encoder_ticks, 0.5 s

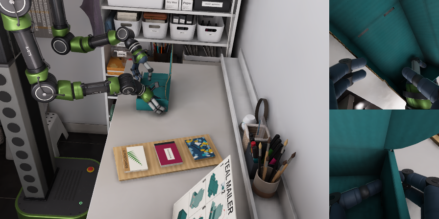R joints -18 0 91 22 -43 77, 615 -76 8, 78 -20 -60, -5 -97 25, 4, tips 0 -10 124, 12 13 130, -12 10 128. L joints -9 -7 117 32 -62 144, 502 82 82, 23 -20 -95, 71 -64 30, 60, tips 0 39 138, 12 -38 138, -12 -38 139. Torso joints 747. Base. Camera 608 -1318 923, 0 81 -59, 100 3 5
1838,2046,3085,2293,1562,2920,4,0,-10,124,12,13,130,-12,10,128,1950,1971,3381,2410,1346,3685,60,0,39,138,12,-38,138,-12,-38,139,747,0,0,2048

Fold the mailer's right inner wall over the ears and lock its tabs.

1872,2039,3089,2390,1521,2823,0,0,-4,122,12,5,126,-12,7,127,1956,1966,3371,2423,1358,3671,73,0,40,137,12,-63,139,-12,-38,139,745,0,0,2048
